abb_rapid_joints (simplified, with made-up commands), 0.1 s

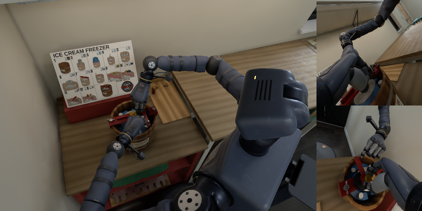R joints 79 33 -79 83 111 -73 -58, 530 -68 253, 0 -1 -100, -24 97 -1, 19, tips 15 29 124, 24 63 125, 6 62 125, -10 40 63, -21 39 57. L joints 55 48 -78 110 136 -17 -75, 461 -9 235, 14 -66 -74, -17 72 -67, 0, tips 21 -44 80, 17 -47 124, 6 -44 74, -10 -40 67, -22 -39 60. Torso joints 725. Base. Camera 101 396 1063, 36 -51 -78, -76 -64 6
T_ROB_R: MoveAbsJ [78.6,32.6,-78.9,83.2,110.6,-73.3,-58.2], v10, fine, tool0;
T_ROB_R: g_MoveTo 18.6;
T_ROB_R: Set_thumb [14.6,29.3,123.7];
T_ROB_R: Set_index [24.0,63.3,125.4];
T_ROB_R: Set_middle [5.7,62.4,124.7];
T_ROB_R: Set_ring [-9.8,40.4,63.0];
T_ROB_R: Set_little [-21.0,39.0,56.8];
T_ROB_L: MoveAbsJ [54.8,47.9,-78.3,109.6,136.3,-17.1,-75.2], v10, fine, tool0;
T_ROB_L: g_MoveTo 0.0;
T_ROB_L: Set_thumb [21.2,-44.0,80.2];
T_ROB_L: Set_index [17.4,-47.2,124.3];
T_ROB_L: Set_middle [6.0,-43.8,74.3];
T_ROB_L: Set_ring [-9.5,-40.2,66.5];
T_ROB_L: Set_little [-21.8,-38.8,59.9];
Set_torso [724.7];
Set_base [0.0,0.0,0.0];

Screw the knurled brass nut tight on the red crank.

T_ROB_R: MoveAbsJ [80.1,38.9,-82.5,95.0,99.6,-59.1,-29.9], v500, fine, tool0;
T_ROB_R: g_MoveTo 3.9;
T_ROB_R: Set_thumb [16.4,44.9,118.9];
T_ROB_R: Set_index [22.3,54.9,122.8];
T_ROB_R: Set_middle [5.6,55.5,122.2];
T_ROB_R: Set_ring [-9.8,40.5,60.7];
T_ROB_R: Set_little [-20.2,39.9,54.2];
T_ROB_L: Set_thumb [21.7,-44.6,80.7];
T_ROB_L: Set_index [17.4,-47.8,124.8];
T_ROB_L: Set_middle [6.3,-43.4,74.8];
T_ROB_L: Set_ring [-9.5,-40.2,66.4];
T_ROB_L: Set_little [-22.4,-38.8,60.5];
